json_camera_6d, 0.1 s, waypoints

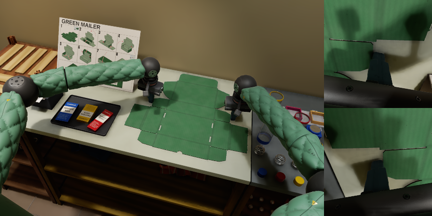R 329 44 1222, -3 64 77, -100 -9 4, 0. L -53 -39 1282, 0 64 77, -91 -32 26, 0. Base. Camera 896, 4 -71 -71
{"right": {"position": [0.329, 0.044, 1.222], "rotation": [-0.090, 0.765, -0.638, -0.996, -0.087, 0.036], "gripper": 0.000}, "left": {"position": [-0.053, -0.039, 1.282], "rotation": [-0.414, 0.697, -0.586, -0.910, -0.320, 0.262], "gripper": 0.000}, "base": [0.000, 0.000, 0.000]}

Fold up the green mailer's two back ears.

{"right": {"position": [0.322, 0.035, 1.208], "rotation": [-0.210, 0.906, -0.367, -0.978, -0.198, 0.072], "gripper": 0.000}, "left": {"position": [-0.047, -0.045, 1.266], "rotation": [-0.291, 0.889, -0.353, -0.948, -0.217, 0.235], "gripper": 0.000}, "base": [0.000, 0.000, 0.001]}
